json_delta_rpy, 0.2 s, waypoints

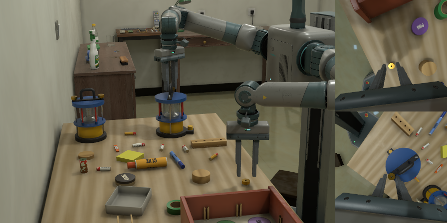R 548 -168 187, 0 0 -100, 92 39 0, 32. L 486 453 48, 0 0 -100, 93 -37 0, 36. Base. Camera 1108 1728 688, -26 -92 -30, -96 28 -3

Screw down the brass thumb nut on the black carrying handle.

{"right": {"position": {"x": 2.1, "y": 1.0, "z": 0.2}, "rotation": {"roll": 0.0, "pitch": 0.1, "yaw": 13.0}, "grip": 0.17}, "left": {"position": {"x": 0.0, "y": 0.1, "z": 0.0}}}
